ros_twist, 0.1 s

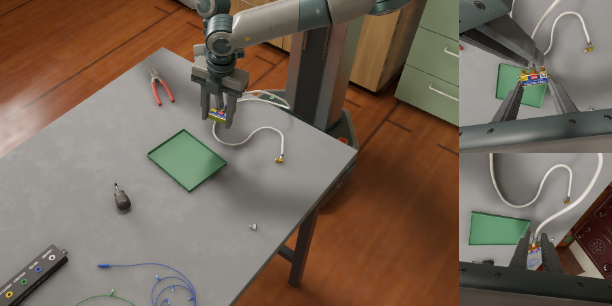R 620 174 137, 35 50 -79, -31 86 41, 22. L 671 194 141, 3 -6 -100, -33 94 -7, 54. Camera 1288 821 1020, -48 -45 -76, -69 72 0

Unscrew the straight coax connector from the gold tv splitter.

right_twist: {linear: {x: 0.005, y: -0.003, z: 0.004}, angular: {x: 0.69, y: 0.31, z: 0.00}}
right_gripper: {position: 0.022}
left_twist: {linear: {x: -0.003, y: 0.001, z: -0.006}, angular: {x: -0.73, y: -0.20, z: -0.01}}
left_gripper: {position: 0.044}
